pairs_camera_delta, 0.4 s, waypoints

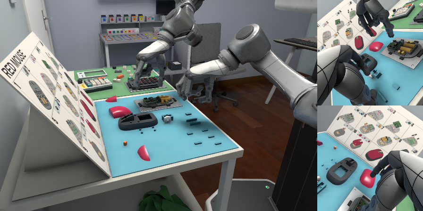R -30 -74 772, -5 95 30, -87 11 -48, 47, tips 11 7 134, 16 95 135, 7 47 80, -11 43 71. L 105 -15 707, -18 88 43, 98 16 7, 20, tips 16 -25 122, 17 -76 124, 7 -47 80, -10 -44 71. Base. Camera 363, 0 -90 -44

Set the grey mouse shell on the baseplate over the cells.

R: position x=-20 y=+8 z=-40 rotation rx=+3.0 ry=-26.1 rz=-12.8 grip=+1 thumb thumb_x=+0 thumb_y=+0 thumb_z=+0 index index_x=+0 index_y=-1 index_z=+0 middle middle_x=+0 middle_y=+1 middle_z=-1 ring ring_x=+0 ring_y=+0 ring_z=+0 | L: position x=-1 y=+0 z=+0 rotation rx=+0.0 ry=+0.0 rz=-0.1 thumb thumb_x=+0 thumb_y=+0 thumb_z=+0 index index_x=+0 index_y=+0 index_z=+0 middle middle_x=+0 middle_y=+0 middle_z=+1 ring ring_x=+0 ring_y=+0 ring_z=+1 | base forward=+0 left=+0 turn_left=+0.0
